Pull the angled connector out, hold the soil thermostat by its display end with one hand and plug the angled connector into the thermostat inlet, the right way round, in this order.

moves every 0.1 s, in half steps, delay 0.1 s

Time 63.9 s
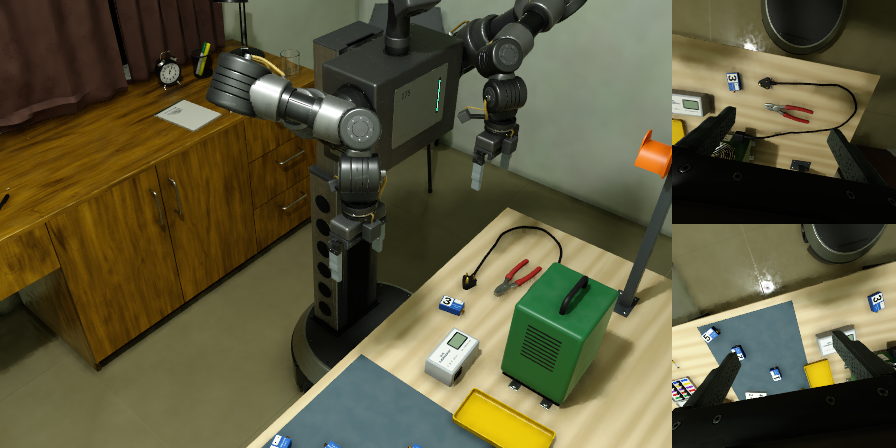C539 R510716490500600500569500573110e456631518 L591718567500600500569500572110e626626616

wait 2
R499502498498500496500
R496506493498498492500
R495510489495496487500
R496514484493494481500
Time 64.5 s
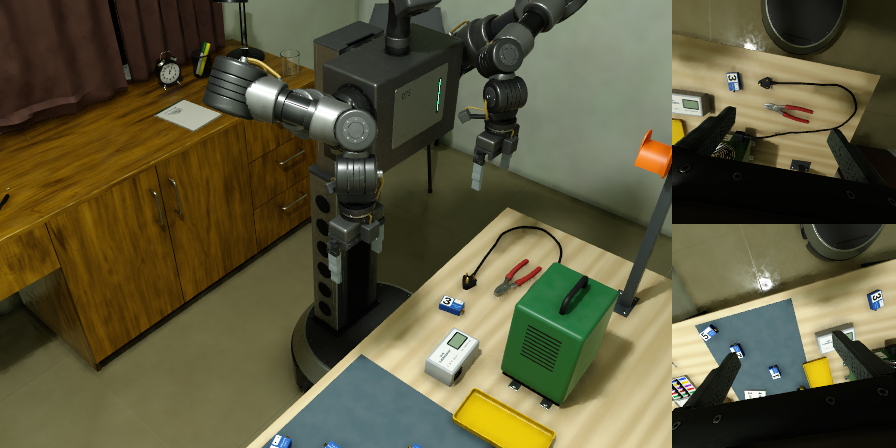C539 R509717489505600499568498573110e452635518 L591718567500600500569500572110e626626616

R499520480491492478500e444550504
R507524478491488473500e440564502
R517528480489486470500e438580498
R532532479484484465500e440598493
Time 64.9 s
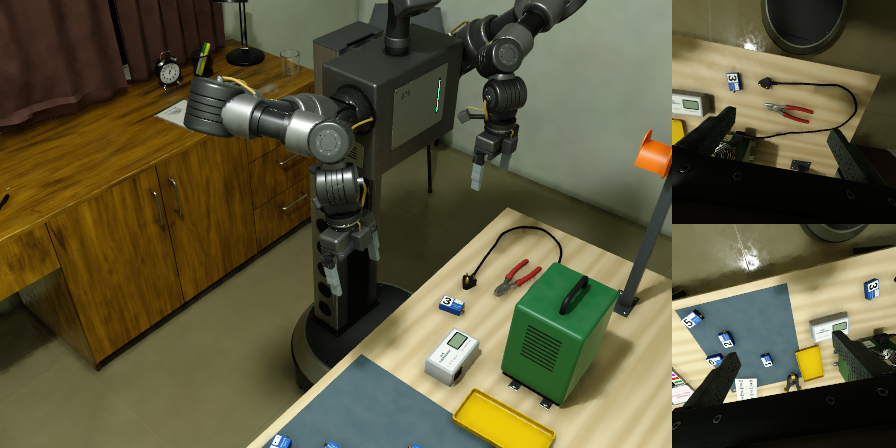C539 R511721485523597493561491578110e440647518 L591718567500600500569500572110e626626616

R546534481483482464500e451610487
R566532484481478463500e465620480
R585526490479476464500e482622473
R605516495476474463500e505620466
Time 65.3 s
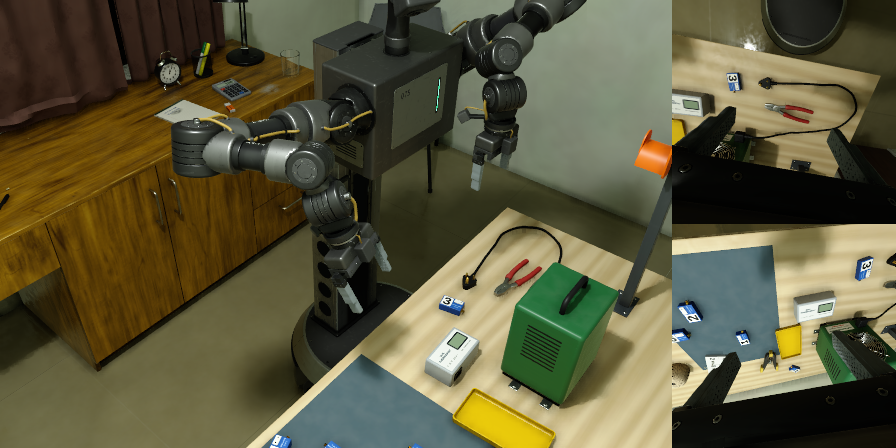C539 R520727482544589487549488586110e433663515 L591718567500600500569500572110e626626616

R617504500476472463500e522612459
R627492507475472465500e539606457
R632478515472472467500e555588454
R629470523472472472500e565572455
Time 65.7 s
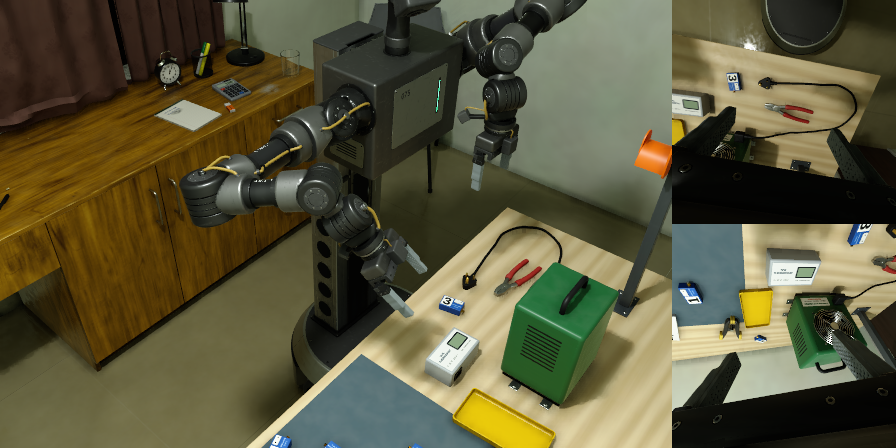C539 R546727482569571485527495596110e440691506 L591718567500600500569500572110e626626616

R624460531473474473500e567556459
R611456533475476477500e568542462
R596456534476480479500e563528470
R579462531480484483500e554520474
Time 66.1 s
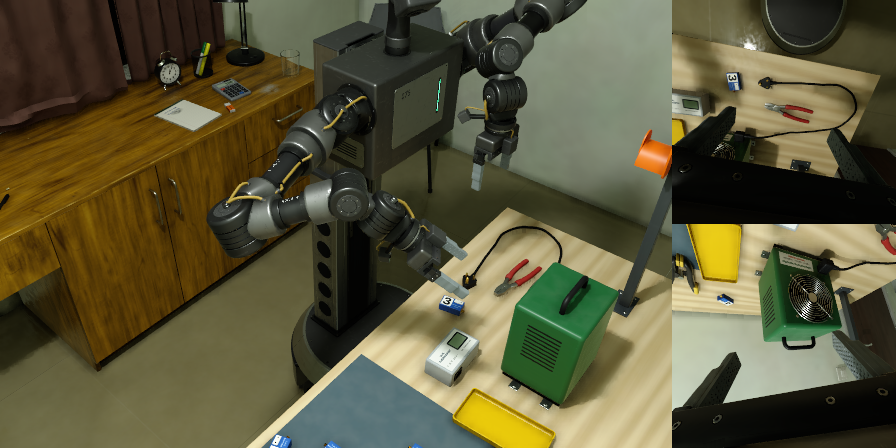C539 R566720487580558486512507599110e451699499 L591718567500600500569500572110e626626616

R558468526485486488500e545512482
R540476520489490492500e534508487
R522486511e519502493
hold
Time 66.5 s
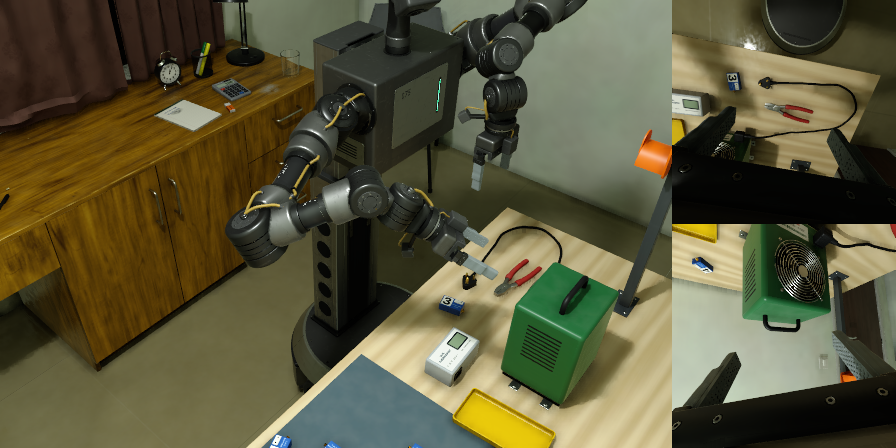C539 R578714492586550487505517598110e461701495 L591718567500600500569500572110e626626616

hold
R500498500499500498500
hold
hold
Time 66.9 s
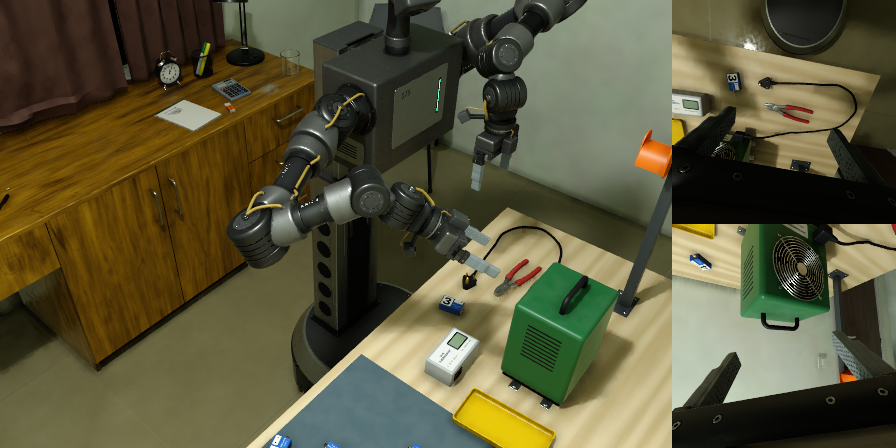C539 R578714492586549487505517598110e461701495 L591718567500600500569500572110e626626616

B500500497
B500500491
B500500483
B500500475
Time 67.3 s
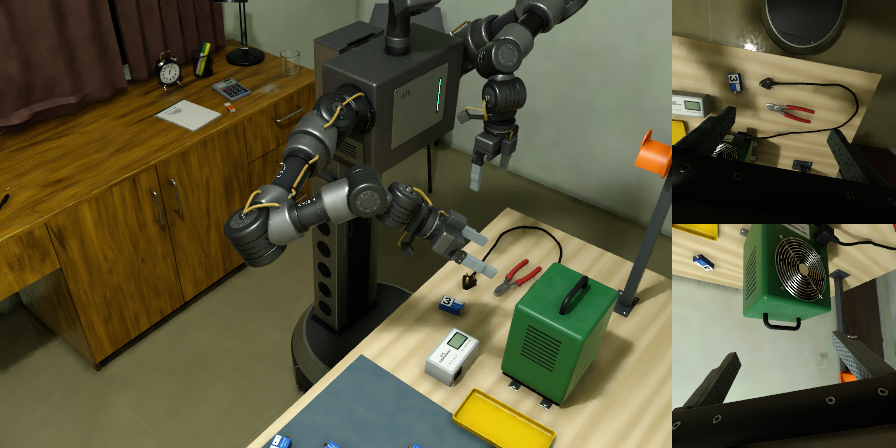C539 R574714491586549485507517598110e458702497 L589718566500600500571500571110e625626614

R496500500 B500500468
B500500461
R497500499 B500500454
L498500501 B500500448
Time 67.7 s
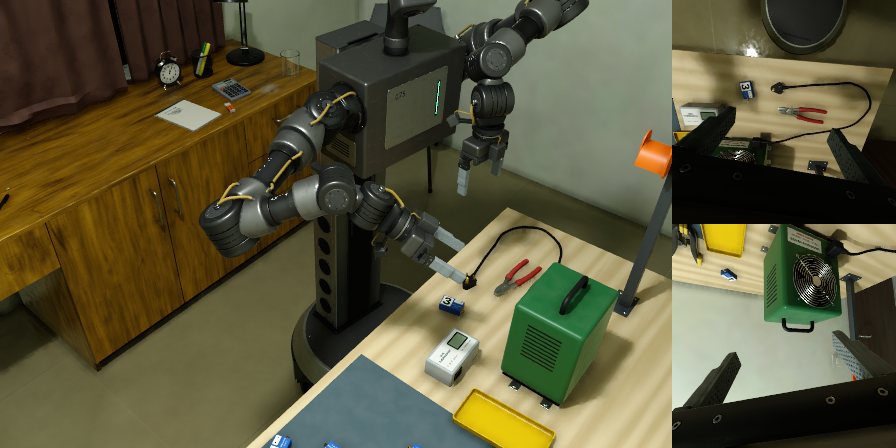C539 R557714487583549476518517597110e441701506 L580718559500600500578500562110e622626603

B500500443
B500500437
B500500432
R498498501 L498498501 B500500427
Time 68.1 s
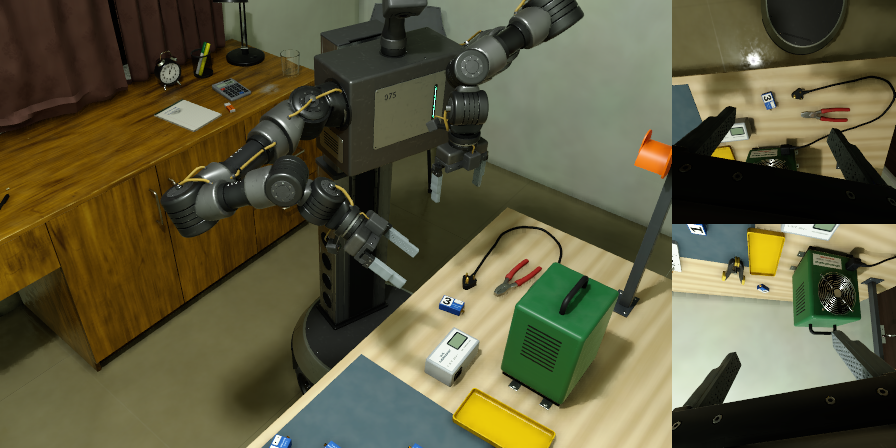C539 R527714484577549460536517592110e417701525 L564718551500600500589500546110e613626586

B500500425
B500500422
L500500500 B500500418
R499500503 B500500417
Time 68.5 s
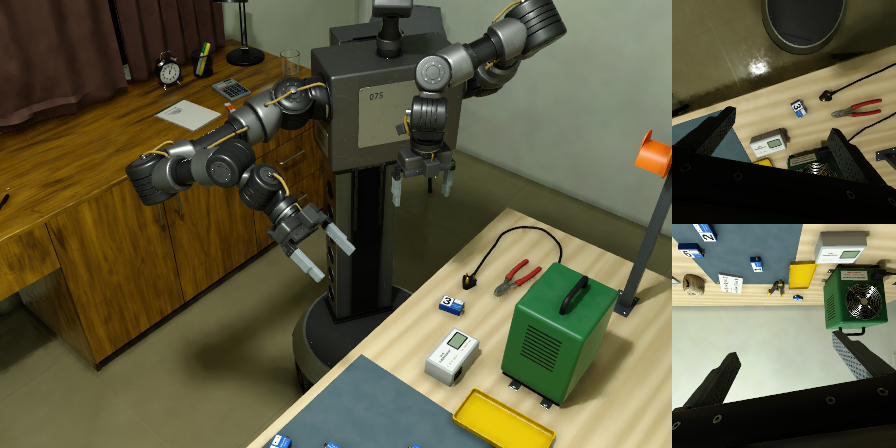C539 R495714488568549446554517583110e399701546 L545718546500600500596500528110e602626573

B500500416
B500500416
B500500416
B500500418
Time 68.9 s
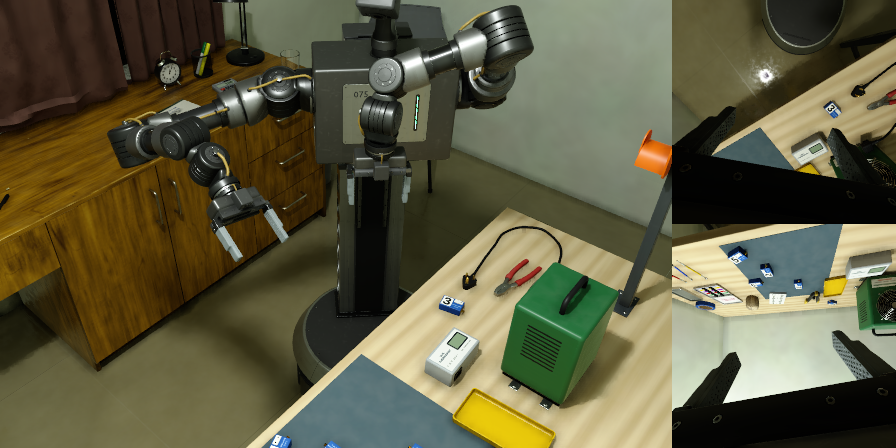C539 R458714501552549430573517566110e379701581 L520718545500600500600500503110e582626556

B500500419
B500500422
B500500425
B500500428
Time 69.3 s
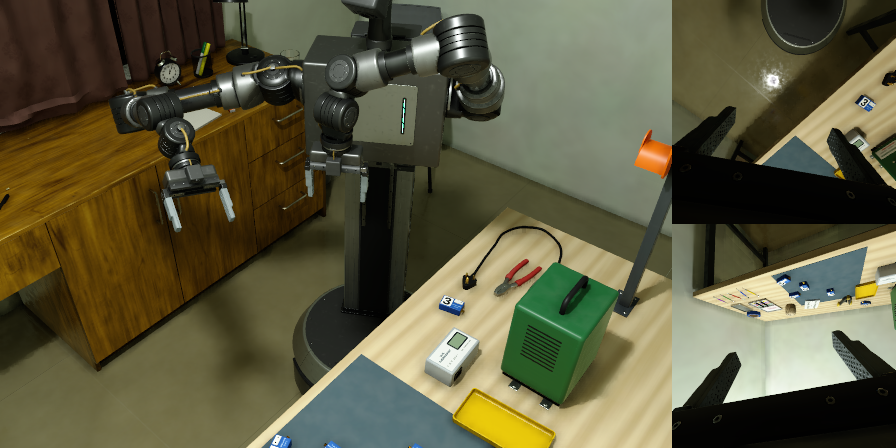C539 R423714525532549419588517545110e368701628 L495718550500600500597500476110e555626544

B500500433
R502500499 B500500438
B500500443
L504500498 B500500449
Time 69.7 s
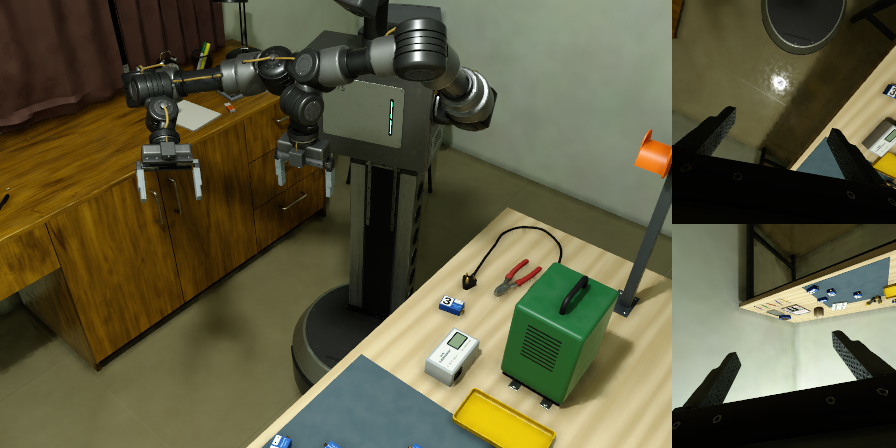C539 R403714547516549414595517527110e369701659 L478718559500600500591500458110e536626541

R502498499 B500500457
B500500463
R503498496 B500500470
R503500496 B500500476
